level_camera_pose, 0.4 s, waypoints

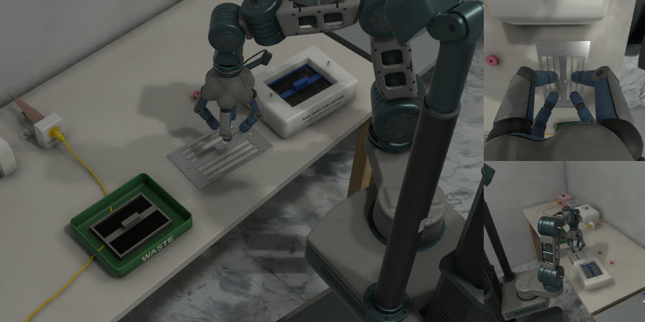R -15 1216 1163, 1 100 1, -12 1 -99, 40, tips 0 -30 158, 30 0 157, 0 29 158, -29 0 157. Camera 1290, 1 75 66, 100 -1 0
R496804541501600501488501401040t500500500i500500500m500500500r500500500

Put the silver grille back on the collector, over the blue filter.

R492809537500600500487500401040t500499500r500500501
